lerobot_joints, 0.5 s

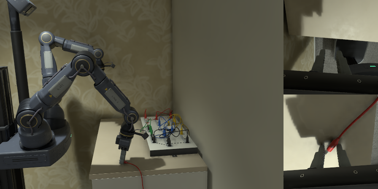R joints -7 50 -13 94 -10 49 17, 457 -202 815, -21 4 -98, -17 -99 0, 26. L joints 7 -4 0 109 -21 72 -2, 342 322 1068, 1 0 -100, 0 -100 0, 25. Torso joints 513. Base. Camera 462 -1405 1371, 8 98 -20, 100 -9 -3
{"right_j1.pos": -7.0, "right_j2.pos": 49.7, "right_j3.pos": -13.4, "right_j4.pos": 94.0, "right_j5.pos": -10.5, "right_j6.pos": 49.4, "right_j7.pos": 16.9, "right_grip.pos": 23, "left_j1.pos": 7.4, "left_j2.pos": -3.6, "left_j3.pos": 0.2, "left_j4.pos": 108.9, "left_j5.pos": -20.7, "left_j6.pos": 72.4, "left_j7.pos": -1.6, "left_grip.pos": 22, "t1.pos": 513.5, "forward.pos": 0.0, "left.pos": 0.0, "turn_left.pos": 0.0}

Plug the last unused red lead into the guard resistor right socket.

{"right_j1.pos": -2.4, "right_j2.pos": 58.5, "right_j3.pos": -10.9, "right_j4.pos": 77.0, "right_j5.pos": -6.4, "right_j6.pos": 73.1, "right_j7.pos": 12.7, "right_grip.pos": 23, "left_j1.pos": 7.4, "left_j2.pos": -3.6, "left_j3.pos": 0.2, "left_j4.pos": 108.9, "left_j5.pos": -20.7, "left_j6.pos": 72.4, "left_j7.pos": -1.6, "left_grip.pos": 22, "t1.pos": 513.5, "forward.pos": 0.0, "left.pos": 0.0, "turn_left.pos": 0.0}
